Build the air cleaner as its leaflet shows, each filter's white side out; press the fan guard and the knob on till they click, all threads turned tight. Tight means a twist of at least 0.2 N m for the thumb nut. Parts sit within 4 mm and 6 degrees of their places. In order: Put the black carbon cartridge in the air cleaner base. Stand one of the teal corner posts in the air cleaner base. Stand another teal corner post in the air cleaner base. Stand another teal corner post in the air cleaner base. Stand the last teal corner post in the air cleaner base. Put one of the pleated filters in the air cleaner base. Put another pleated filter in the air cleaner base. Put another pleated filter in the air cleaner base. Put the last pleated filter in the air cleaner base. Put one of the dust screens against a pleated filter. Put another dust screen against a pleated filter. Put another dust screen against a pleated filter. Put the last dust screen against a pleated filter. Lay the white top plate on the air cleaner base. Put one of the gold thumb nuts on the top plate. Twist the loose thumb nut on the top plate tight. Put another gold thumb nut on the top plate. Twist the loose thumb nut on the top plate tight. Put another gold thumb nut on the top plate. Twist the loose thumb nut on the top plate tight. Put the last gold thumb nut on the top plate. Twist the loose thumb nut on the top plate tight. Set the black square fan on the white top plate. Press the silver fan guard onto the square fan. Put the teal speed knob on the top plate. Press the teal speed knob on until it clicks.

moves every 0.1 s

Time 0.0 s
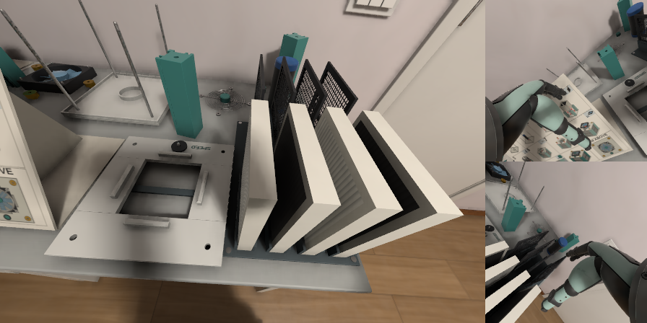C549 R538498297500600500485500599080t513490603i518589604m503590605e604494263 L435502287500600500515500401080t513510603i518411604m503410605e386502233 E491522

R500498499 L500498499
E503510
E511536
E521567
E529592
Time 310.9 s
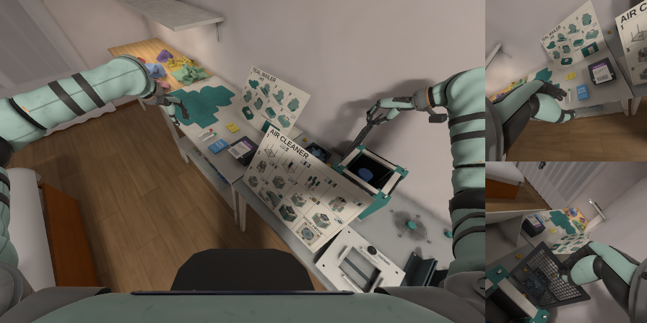C552 R609591364493600507430490571000t513536604i516545605m504544605e616576280 L444593366501599483466485407038t513465604i517414605m503415605e388548295 E500552

hold
hold
R499499499501500500500
R499501499501499500500
R499504499501498501500
R499506499501497501500
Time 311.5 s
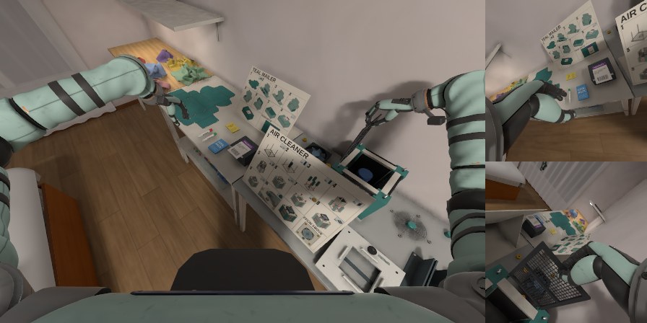C552 R609592364492599508429489570000t513536604i516545605m504544605e616577280 L444592366501599483466485407038t513465604i517414605m503415605e388548295 E500552

R499505499501497500500
R499502499
hold
R500499498501500500500
hold
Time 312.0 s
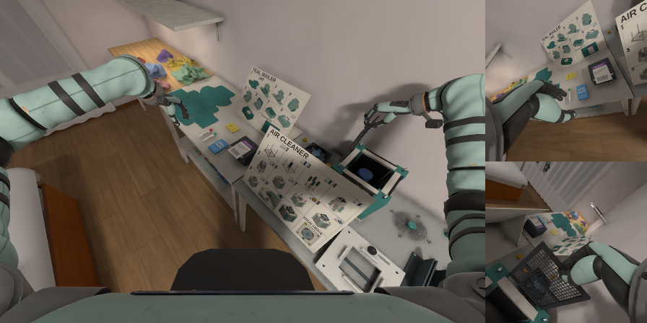C552 R609594364491599509428488568000t513536604i516545605m504544605e615578280 L444593366501599483466485407038t513465604i517414605m503415605e388548295 E500552

hold
R499498499
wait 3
R499499498
R499500498
R500502498
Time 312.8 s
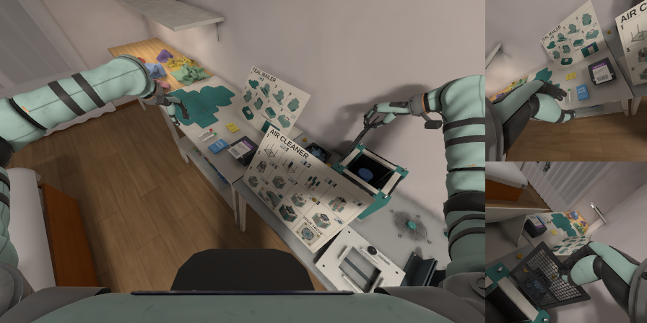C552 R609595364491599509428488568000t513536604i516545605m504544605e615579280 L444593366501599483466485407038t513465604i517414605m503415605e388548295 E500552

R500503498
R499503499
R499503499
R499502498
R499501498
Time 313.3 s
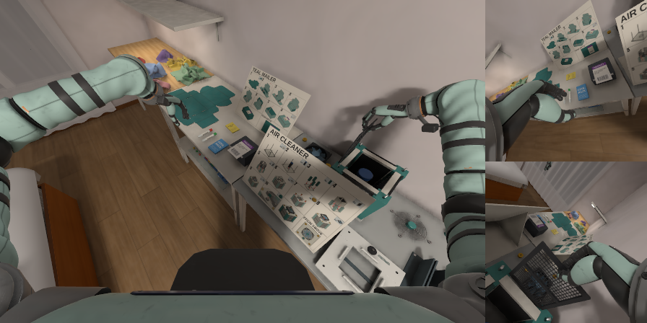C552 R609597364491599509428488568000t513536604i516545605m504544605e615580280 L444593366501599483466485407038t513465604i517414605m503415605e388548295 E500552

hold
hold
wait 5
R499500499
R499502499
R500507499
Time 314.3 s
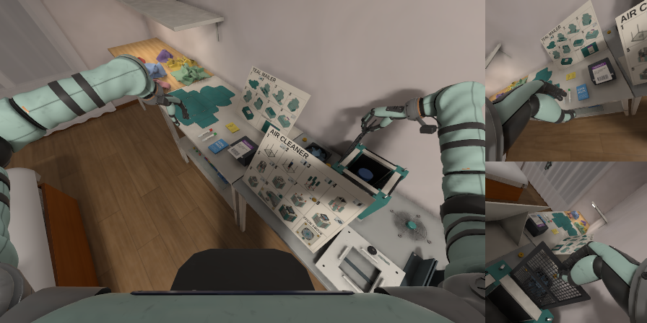C552 R609599364491599509428488568000t513536604i516545605m504544605e615581279 L444593366501599483466485407038t513465604i517414605m503415605e388548295 E500552

R500512500499499500500
R499518500
R499524499
R499530498
R500532499
